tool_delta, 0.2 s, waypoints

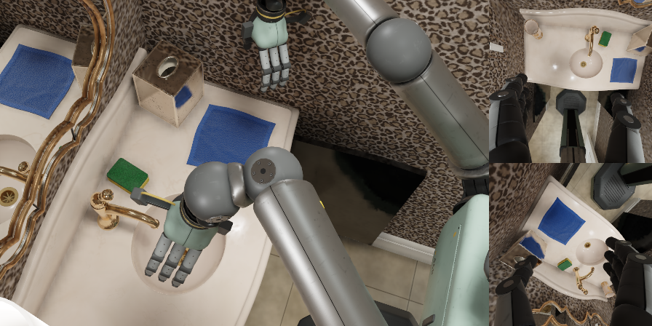R 82 1105 755, -7 99 -15, 43 -11 -90, 109, tips 0 -64 146, 23 62 147, 0 62 147, -23 62 147. L -64 927 302, -24 97 8, 32 0 95, 126, tips 0 76 145, 23 -74 147, 0 -74 147, -23 -74 147. Camera 2349, 4 91 42, 100 -4 0

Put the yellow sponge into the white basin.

R470496534500496467499t500502500i500501499m500501499r500501499 L502501497500500500500
